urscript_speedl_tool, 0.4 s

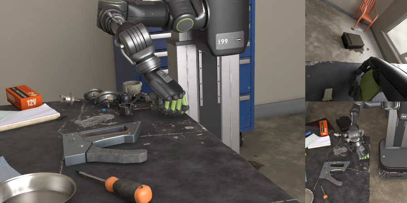R 19 427 1257, -16 98 8, 88 18 -44, 11, tips 18 32 97, 21 69 97, 7 50 70, -12 46 64, -26 44 58. Camera 429, -2 30 96, 100 5 0

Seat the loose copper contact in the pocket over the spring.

speedl(in_tool([0.000, 0.000, 0.000, 0.00, 0.00, 0.00]), a=5)
rq_move(248)
set_thumb([0.000, 0.013, 0.000])
set_index([0.003, -0.019, -0.004])
set_middle([0.000, 0.000, 0.000])
set_ring([0.000, 0.000, 0.000])
set_little([0.000, 0.000, 0.000])
